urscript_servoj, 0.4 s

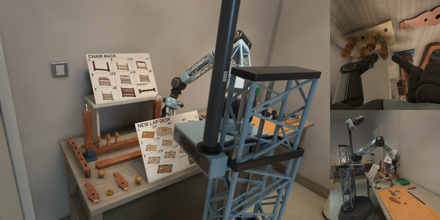R joints 40 60 49 105 -36 36 -151, 706 44 840, -1 35 -94, -99 10 4, 37, tips 0 -31 176, 30 123 159, 0 29 178, -30 124 157. Torso joints 533. Base. Camera -628 640 1469, 85 -38 -35, -39 -92 6
servoj([0.6981, 1.0464, 0.8521, 1.8318, -0.6354, 0.6309, -2.6341])
rq_move(193)
set_thumb([0.000, -0.031, 0.176])
set_index([0.030, 0.123, 0.159])
set_middle([0.000, 0.029, 0.178])
set_ring([-0.030, 0.124, 0.157])
set_torso([0.533])
set_base([0.000, 0.000, 0.0000])

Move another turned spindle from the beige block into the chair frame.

servoj([0.6868, 1.0624, 0.8356, 1.8288, -0.6479, 0.6121, -2.6297])
set_index([0.030, 0.125, 0.156])
set_middle([0.000, 0.028, 0.178])
set_ring([-0.030, 0.125, 0.157])
